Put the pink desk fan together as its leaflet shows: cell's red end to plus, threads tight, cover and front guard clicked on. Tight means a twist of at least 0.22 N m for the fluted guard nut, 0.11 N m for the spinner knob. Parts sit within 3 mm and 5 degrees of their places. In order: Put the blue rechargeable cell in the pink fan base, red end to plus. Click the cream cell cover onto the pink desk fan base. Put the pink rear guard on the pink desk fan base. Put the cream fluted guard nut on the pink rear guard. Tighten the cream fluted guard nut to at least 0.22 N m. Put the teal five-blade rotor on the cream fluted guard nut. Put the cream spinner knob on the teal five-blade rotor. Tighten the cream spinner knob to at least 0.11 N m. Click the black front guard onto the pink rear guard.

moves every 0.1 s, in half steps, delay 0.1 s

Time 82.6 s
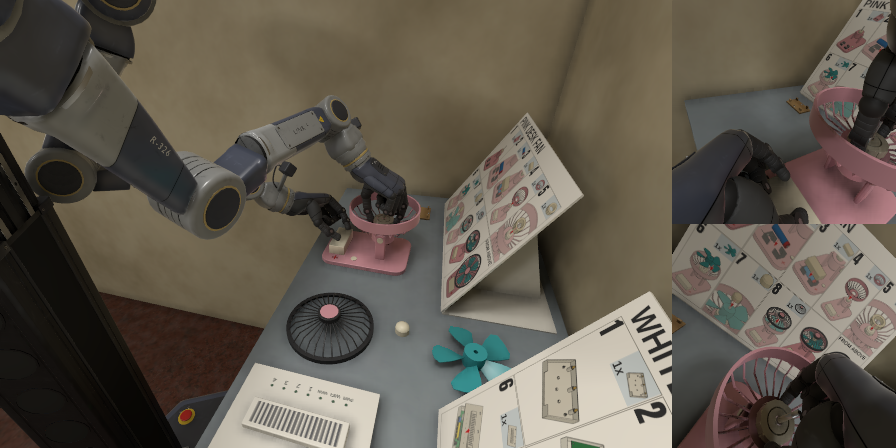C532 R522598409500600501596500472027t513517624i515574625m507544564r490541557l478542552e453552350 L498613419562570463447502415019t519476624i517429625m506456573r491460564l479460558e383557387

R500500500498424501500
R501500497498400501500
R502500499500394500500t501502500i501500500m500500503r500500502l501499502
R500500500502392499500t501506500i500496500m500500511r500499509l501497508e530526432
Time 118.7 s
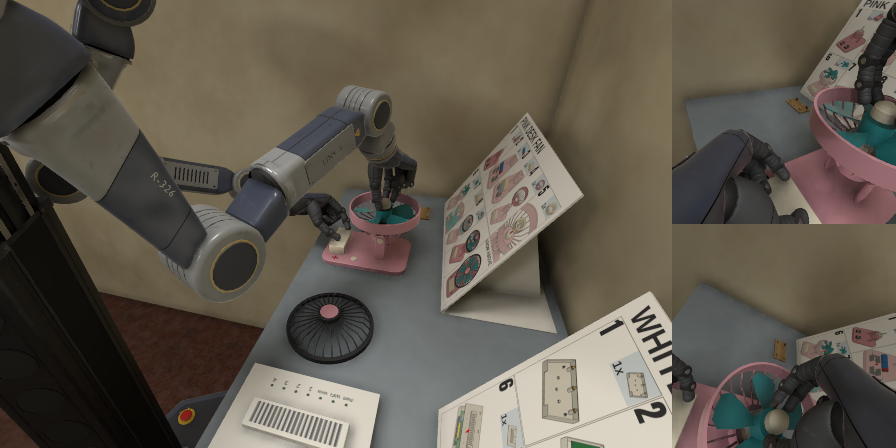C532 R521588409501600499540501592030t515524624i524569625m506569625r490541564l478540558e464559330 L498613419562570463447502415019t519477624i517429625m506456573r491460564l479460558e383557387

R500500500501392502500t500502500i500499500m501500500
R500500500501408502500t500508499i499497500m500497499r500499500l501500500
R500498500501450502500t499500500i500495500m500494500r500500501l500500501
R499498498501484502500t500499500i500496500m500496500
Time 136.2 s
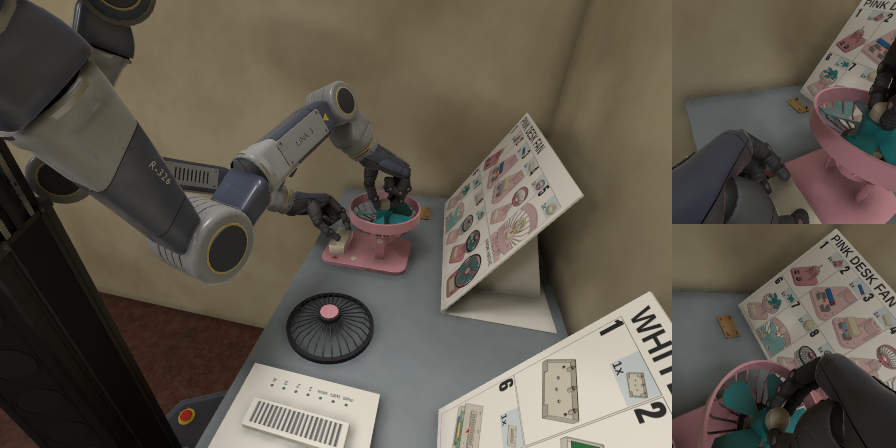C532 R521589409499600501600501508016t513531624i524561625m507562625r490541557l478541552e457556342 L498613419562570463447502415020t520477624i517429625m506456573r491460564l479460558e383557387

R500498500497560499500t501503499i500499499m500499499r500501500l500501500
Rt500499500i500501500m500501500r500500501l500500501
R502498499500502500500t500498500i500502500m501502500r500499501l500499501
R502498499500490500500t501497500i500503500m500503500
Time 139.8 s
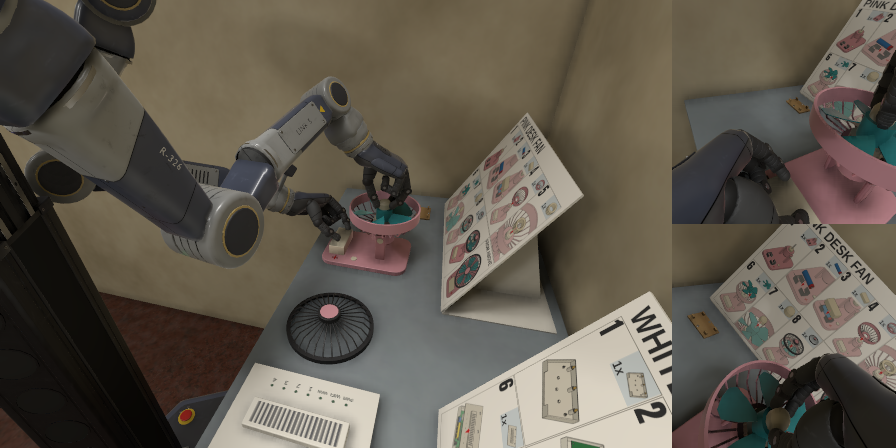C532 R521589410500600500600500497015t512531624i525560625m505562625r490543556l478542551e460555342 L498613419562570463447502415020t520478624i517429625m506456573r491460564l479460558e383557387

R501498497t509532486i496485494m500486493
hold
Rt508525490i497488496m500489495
Rt503510497i500495498m500496498
Rt500499500i501500500m500501500
Rt500498500i500501500m499502500
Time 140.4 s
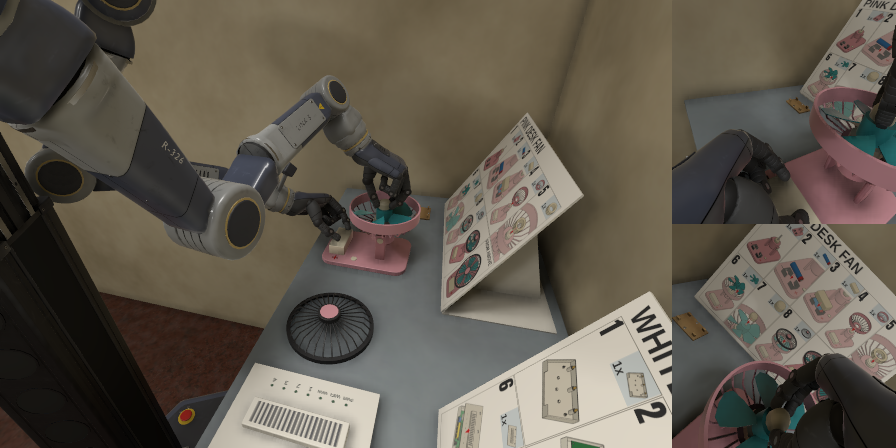C532 R521589409500600500600500494016t511530624i525561625m506562625r490543556l478542551e460555342 L498613419562570463447502415020t520478624i517429625m506456573r491460564l479460558e383557387

Rt500498500i500503500m499503500
Rt500497500i500504500m500504500
Rt502494500i500509500m500506500r500499502l500499501
Rt503495500i499507500m501505500r500498506l501498505
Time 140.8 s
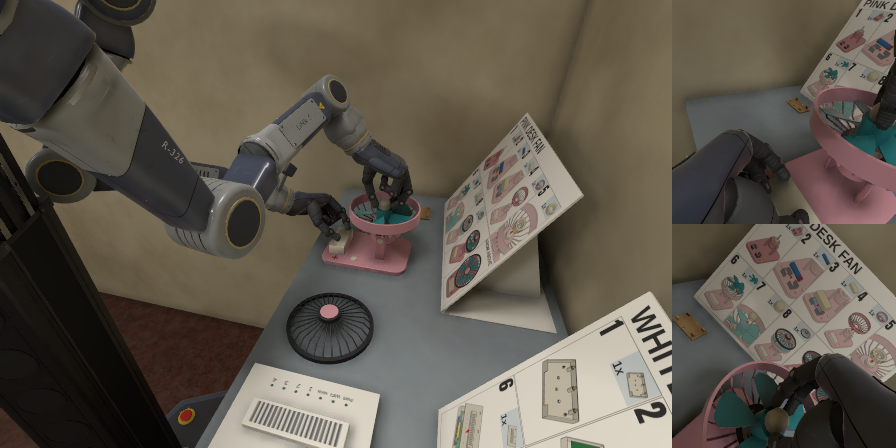C532 R521589409500600500600500494024t511526624i525565625m506566625r490543556l478542551e460555342 L498613419562570463447502415020t520478624i517429625m506456573r491460564l479460558e383557387

Rm500504500r500499504l500498504
Rt502499500r500499503l501498504
Rr500498504l500499504
hold
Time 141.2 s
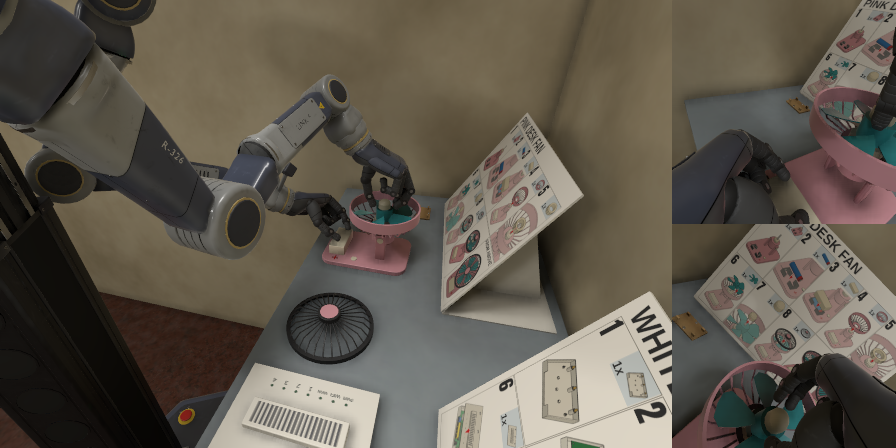C532 R521589409500600500600500494034t514522624i524571625m506571625r490541561l479539556e460555342 L498613419562570463447502415020t520478624i517429625m506456573r491460564l479460558e383557387

R500502500l500501503
Rr500500502
Rr500501501l501500501
Rr500501501
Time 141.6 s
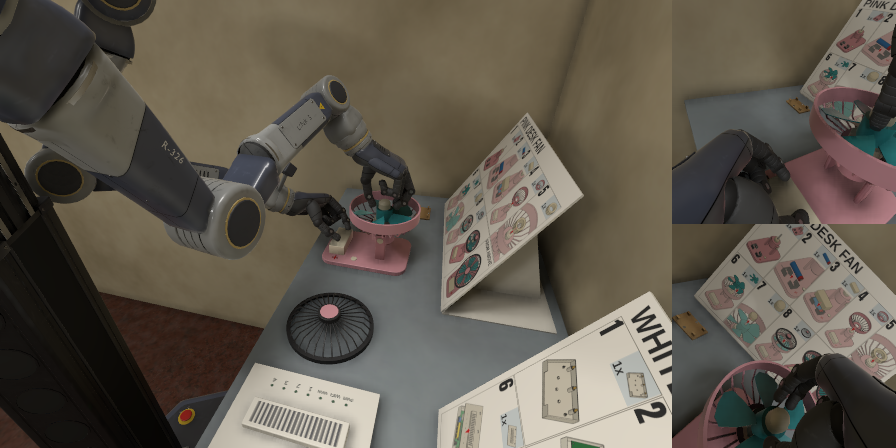C532 R521589409500600500600500494034t515522624i524571625m506571625r490540565l479539560e460555342 L498613419562570463447502415020t520478624i517429625m506456573r491460564l479460558e383557387

hold
R500500500500486500500
R500500500500454500500
R501500497500430500500t500507500i500494500m500493500
R501500497500424500500t500511500i500489500m500489500
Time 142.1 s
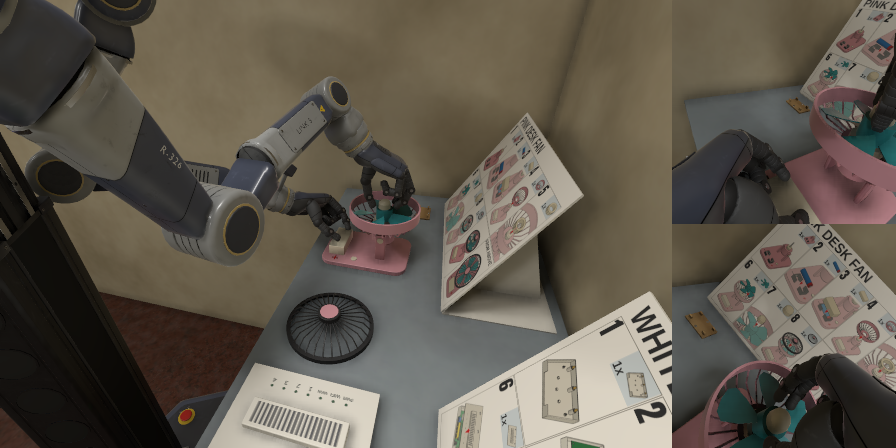C532 R521589410500600500598500517034t515522624i524571625m506571625r490540566l479539560e460558336 L498613419562570463447502415020t520478624i517429625m506456573r491460564l479460558e383557387

R499498498500438500500t500511500i500490500m500490500
R500498500500468500500t501506499i499498499m500498499l500500499
Rt501518494i498495497m500494496r500500498l500500498
Rt503530487i498488495m500489494r500500497l501500497
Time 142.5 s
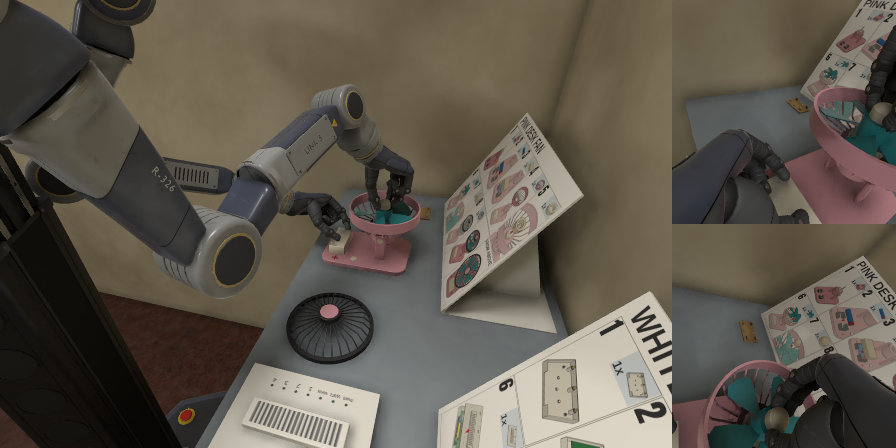C532 R521589409500600499586500551019t516529625i524563625m506563625r490540566l479539559e460560332 L498613419562570463447502415020t520478624i517429625m506456573r491460564l479460558e383557387

Rt503533484i498485494m500487493r500500497
R503498501t502534484i498483494m499484493r500500497l501500497
Rt502533485r500500497
R503498501500510500500r500500497l500500498
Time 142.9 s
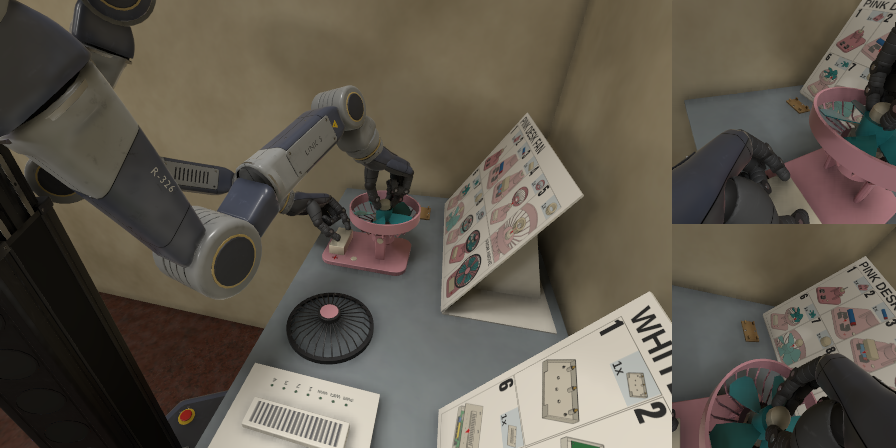C532 R521589409500600500586500551015t517532624i524562624m506562624r490540562l479539556e460560331 L498613419562570463447502415020t520478624i517429625m506456573r491460564l479460558e383557387

R503498501500530500500r500500497l500500498
R502498499500546500500
R502498499500552500500t503532486i497486495m500486494r500501498l500501498
R502498499500554500500t504530487i497487495m501487494
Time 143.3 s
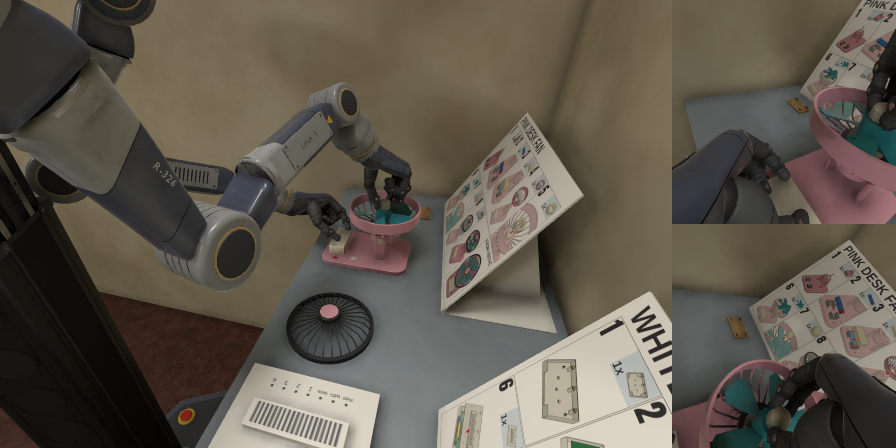C532 R521589409500600500596500529014t513532624i524561624m505562624r491540559l479539553e460558336 L498613419562570463447502415020t520478624i517429625m506456573r491460564l479460558e383557387

R502498499500554500500t507532485i497486495m501485493r499501498
R503498498499544498500t509531486i497487495r499501499l500501499
hold
R502496496500506500500t512530487i497489496r500502499l500501499
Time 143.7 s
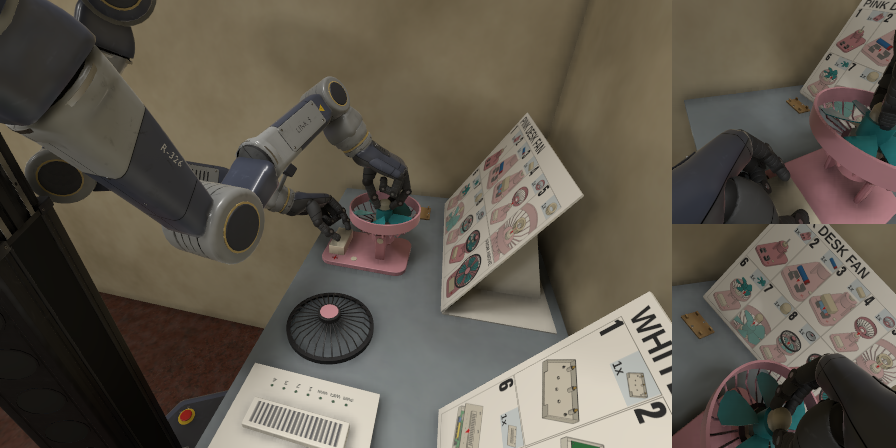C532 R521589410501600500600499495013t508533623i524559624m507563625r490541557l478541552e460555342 L498613419562570463447502415020t520478624i517429625m506456573r491460564l479460558e383557387

Rt513529488i497490496m499485494l500501499
Rt513528488m499486494
R499500498500500500500t513528488
Rt513528488
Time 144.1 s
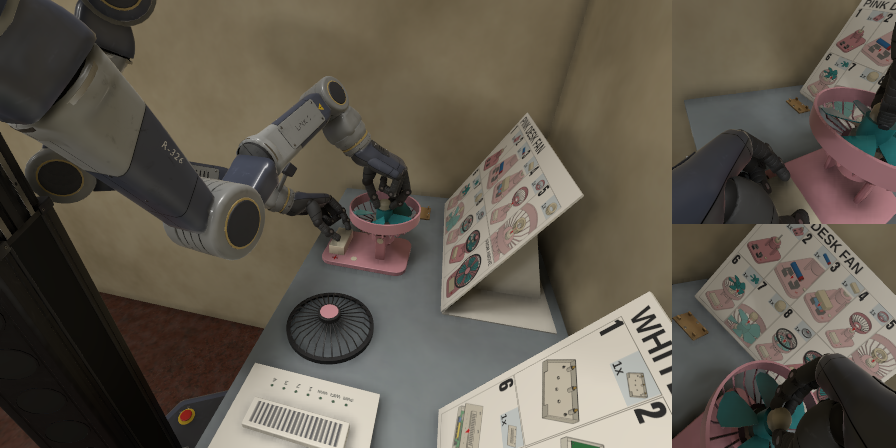C532 R521589410501600500600499494014t509532623i524560624m507563625r490543556l478542551e460555342 L498613419562570463447502415020t520478624i517429625m506456573r491460564l479460558e383557387

hold
hold
R501498497t512524491i498491497m499488495
R502498496499502503500t505511497i499496499m499495498
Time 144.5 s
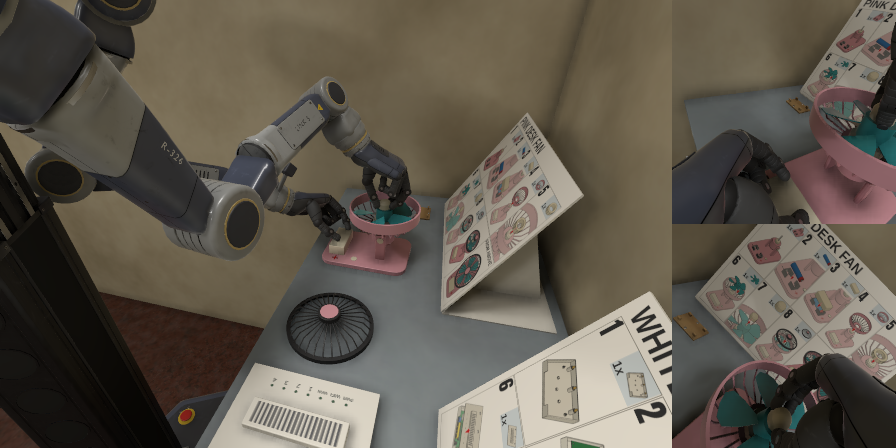C532 R521589410501600500600499495014t510532623i524560624m507563625r490543556l478542551e460555341 L498613419562570463447502415020t520478624i517429625m506456573r491460564l479460558e383557387

Rt500499500i500501500m500501500
Rt500498500i500502500m501502500
Rt500498500i500503500m501503500
Rt500497500i500503500m500504500
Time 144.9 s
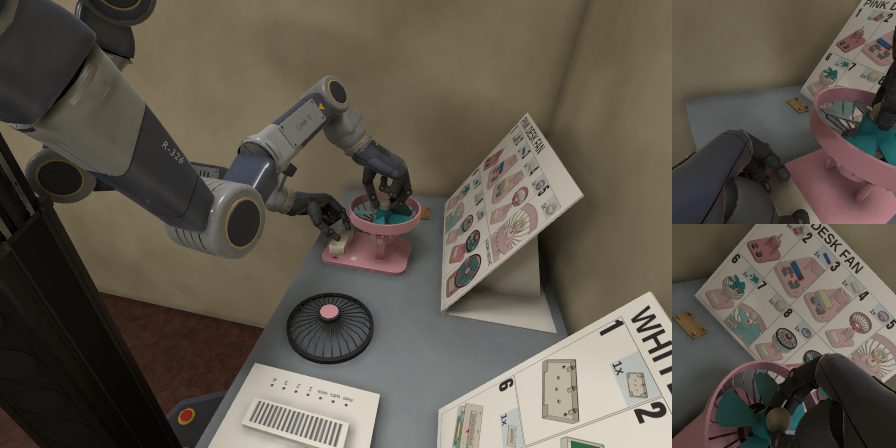C532 R521589409500600500600500494019t509529624i525562625m507565625r490543556l478542551e460555342 L498613419562570463447502415020t520478624i517429625m506456573r491460564l479460558e383557387

Rt503492500i500508500m500506500r500500503l500499503
Rt504493500i499509500r500499504
Rt504496501i499505501r500498507l501498506
R500494500l500499503
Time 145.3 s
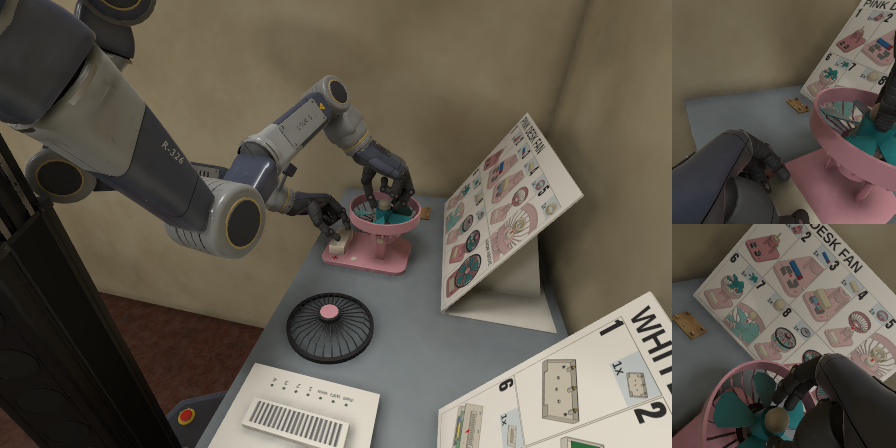C532 R521589409500600500600500494034t513522624i524571625m507571625r490542559l478541554e460555342 L498613419562570463447502415020t520478624i517429625m506456573r491460564l479460558e383557387

R500470500t502500500m499500500r500501503l500500503
R500450500r500500502l500500502
R500462500t501500500r500500502
Rr500499502
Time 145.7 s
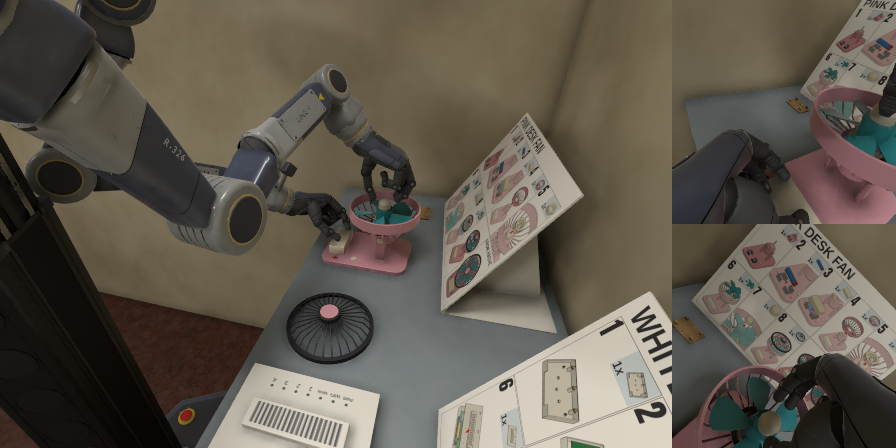C532 R521582409500600500600500494034t515522624i524571626m506571625r490541564l478540558e461554343 L498613419562570463447502415020t520478624i517429625m506456573r491460564l479460558e383557387

R500498500l501500501
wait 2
Rl500499501
Rt500499500i500502500
Rt500492502i498511502m500492496
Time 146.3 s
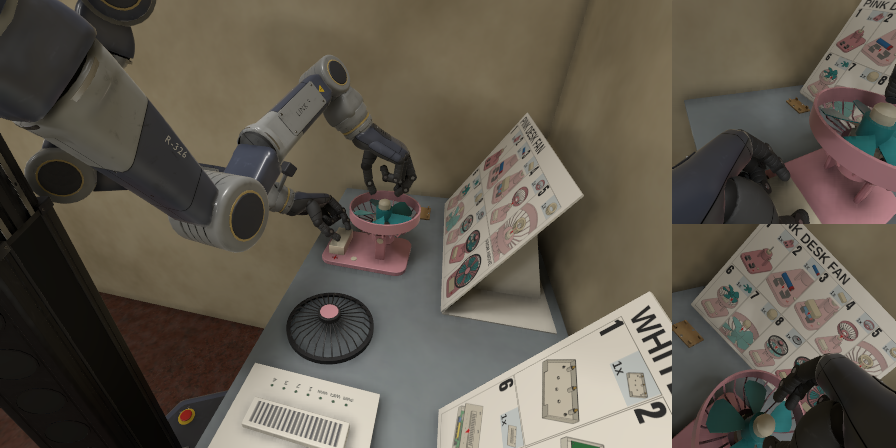C532 R521581409500600500600500494034t515522624i524571626m506571625r490540566l479539560e461554344 L498613419562570463447502415020t520478624i517429625m506456573r491460564l479460558e383557387

Rt500480502i496523502m499476477
Rt500472499i494528498m500475462
Rt500475497i494521496m500485462
Ri495511497m501496477
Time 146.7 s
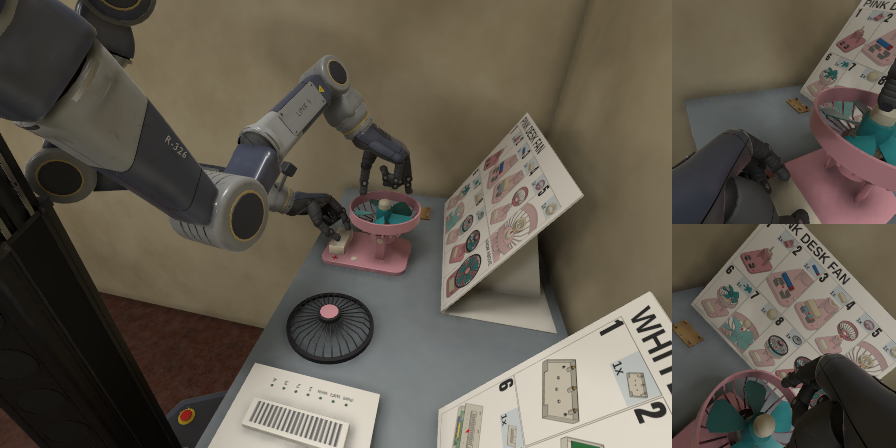C532 R521581409500600500600500494063t515494625i518599626m506544587r490540566l479539560e461554344 L498613419562570463447502415020t520478624i517429625m506456573r491460564l479460558e383557387

Rm501498491
Rm500499494
Rm500500496
hold
